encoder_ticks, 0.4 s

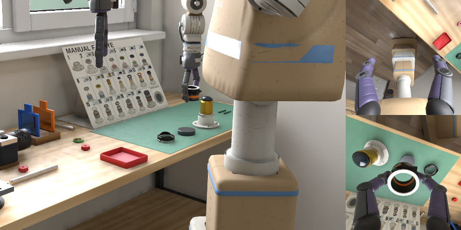R joints 0 115 -70 115 -17 1 33, 96 -586 129, 0 -1 -100, 42 91 -1, 52, tips 0 -35 146, 0 34 146. L joints 124 -13 -104 78 -74 36 -87, 347 -13 351, 0 0 -100, 0 -100 0, 126, tips 0 75 146, 0 -74 147. Torso joints 574. Base. Camera 260 1179 546, -6 -96 -26, -100 5 3
2043,3361,1248,3356,1854,2061,2427,52,0,-35,146,0,34,146,3455,1895,860,2939,1202,2457,1055,126,0,75,146,0,-74,147,574,0,0,2048

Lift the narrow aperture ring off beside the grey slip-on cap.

2020,3226,1289,3285,1825,2001,2415,37,0,-24,144,0,19,143,3455,1895,860,2940,1203,2457,1055,126,0,75,146,0,-74,147,574,0,0,2048
